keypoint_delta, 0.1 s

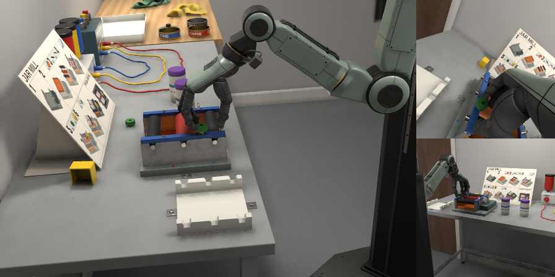R -30 526 1132, -1 100 0, -100 -1 1, 43, tips 20 27 149, 28 93 151, 5 86 150, -16 85 146. Base. Camera 646, -2 45 89, 100 5 0

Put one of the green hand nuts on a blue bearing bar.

R501501523497499500506500500t500500500i499492499m500500500r500501500 B500500500
